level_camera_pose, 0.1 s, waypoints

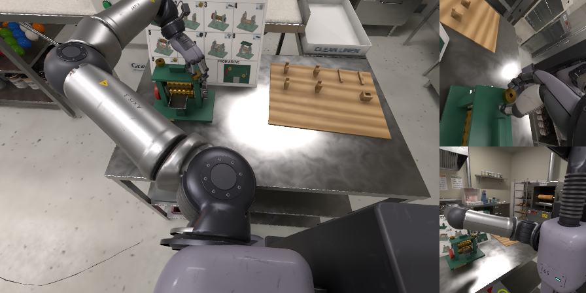R -72 412 489, -1 100 0, 74 0 -67, 37, tips 12 15 104, 20 63 105, 6 64 105, -8 34 55. Base. Head -86 60. Camera 571, 0 87 50, 100 0 0
R482603372499600500574500433037t500500500i500500500m500500500r500500500 B500500500 E500500

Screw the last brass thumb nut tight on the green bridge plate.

R482603372499600500593501464037t499500500i500499500m500501500 B501500500
